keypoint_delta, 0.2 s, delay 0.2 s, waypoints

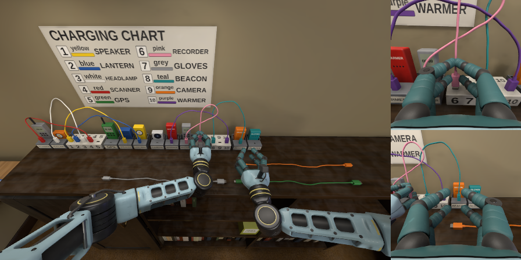R 194 463 361, 0 1 100, 100 0 0, 18, tips 19 -17 131, 19 17 131, -19 18 131, -19 -17 131. L 20 490 482, 1 -3 100, 100 -1 -1, 0, tips 18 3 131, 19 -6 132, -19 -13 131, -19 13 131. Base. Head 0 43. Camera 572, 0 68 73, 100 0 0

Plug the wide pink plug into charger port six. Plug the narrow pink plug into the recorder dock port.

R500500500i500500500m500500500r500499500 L500515502505500499496500499t500472480i500540466m500540471r500460471 B500500500 E500500
